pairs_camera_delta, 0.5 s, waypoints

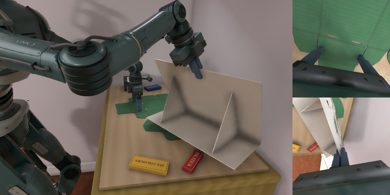R 176 -77 615, 50 73 47, 67 -67 32, 2. L -53 39 1018, 2 92 39, 28 37 -89, 110. Base. Camera 1237, 0 -92 -39

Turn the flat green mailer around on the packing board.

R: position x=+56 y=+8 z=-19 rotation rx=+0.4 ry=+19.8 rz=+8.3 grip=-2 | L: position x=-5 y=+47 z=-87 rotation rx=-0.6 ry=-21.4 rz=-8.4 | base forward=+0 left=+0 turn_left=+0.0
